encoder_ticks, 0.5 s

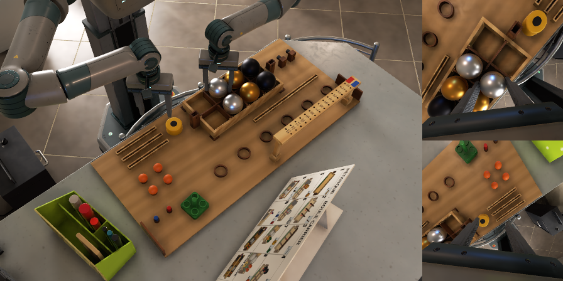R joints 94 48 -94 128 -89 87 -54, 480 -212 1072, 0 0 -100, -72 -69 0, 76. L joints 73 25 -86 119 74 -95 47, 477 55 973, 0 0 -100, -71 -70 0, 72. Torso joints 816. Base. Camera 1197 -598 2181, -40 34 -85, 65 76 0
3116,2596,973,3501,1032,3037,1429,76,2875,2336,1075,3402,2896,971,2580,72,816,0,0,2048

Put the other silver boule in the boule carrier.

3116,2596,973,3502,1032,3037,1429,76,2864,2337,1068,3396,2880,978,2575,62,816,0,0,2048
